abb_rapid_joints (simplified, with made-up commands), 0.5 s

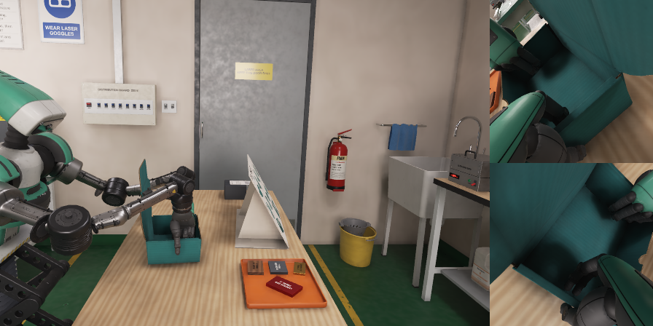R joints 83 23 -62 73 75 -96 -49, 581 -103 43, 3 -44 -90, -5 90 -44, 17, tips 15 35 123, 23 66 124, 6 67 122, -10 43 56, -22 42 51. L joints 61 22 -30 77 71 -98 -62, 570 125 16, 0 7 -100, 6 100 7, 7, tips 16 -27 125, 22 -49 123, 6 -49 123, -10 -44 56, -22 -42 51. Torso joints 169. Base. Camera 664 -1175 546, 11 97 -20, 99 -11 3
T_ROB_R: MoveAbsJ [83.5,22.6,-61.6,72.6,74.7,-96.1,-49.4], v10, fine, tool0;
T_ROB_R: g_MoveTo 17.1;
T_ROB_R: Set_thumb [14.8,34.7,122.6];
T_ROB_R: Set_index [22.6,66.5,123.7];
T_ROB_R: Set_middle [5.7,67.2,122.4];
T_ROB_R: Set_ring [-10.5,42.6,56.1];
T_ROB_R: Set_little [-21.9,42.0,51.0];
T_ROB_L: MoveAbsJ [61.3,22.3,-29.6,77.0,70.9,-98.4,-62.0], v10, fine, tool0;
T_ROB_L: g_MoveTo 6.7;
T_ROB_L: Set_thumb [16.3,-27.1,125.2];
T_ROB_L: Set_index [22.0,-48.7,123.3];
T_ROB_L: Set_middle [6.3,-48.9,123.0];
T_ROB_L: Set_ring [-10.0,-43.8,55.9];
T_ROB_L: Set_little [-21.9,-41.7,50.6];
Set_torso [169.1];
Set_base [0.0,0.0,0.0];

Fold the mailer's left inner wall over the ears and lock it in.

T_ROB_R: MoveAbsJ [86.3,21.9,-60.1,72.1,75.9,-99.4,-48.9], v80, fine, tool0;
T_ROB_R: g_MoveTo 33.7;
T_ROB_R: Set_thumb [14.8,22.6,124.7];
T_ROB_R: Set_index [23.6,70.5,124.7];
T_ROB_R: Set_middle [6.7,70.1,125.2];
T_ROB_R: Set_ring [-10.3,40.6,63.0];
T_ROB_R: Set_little [-20.9,39.4,57.5];
T_ROB_L: MoveAbsJ [60.8,22.0,-29.7,76.2,70.9,-97.8,-62.6], v10, fine, tool0;
T_ROB_L: g_MoveTo 0.0;
T_ROB_L: Set_thumb [16.1,-45.0,120.7];
T_ROB_L: Set_index [22.0,-49.0,123.5];
T_ROB_L: Set_middle [5.5,-48.7,122.9];
T_ROB_L: Set_ring [-10.0,-43.2,55.7];
T_ROB_L: Set_little [-21.4,-41.7,50.6];
Set_base [0.0,-0.1,0.0];
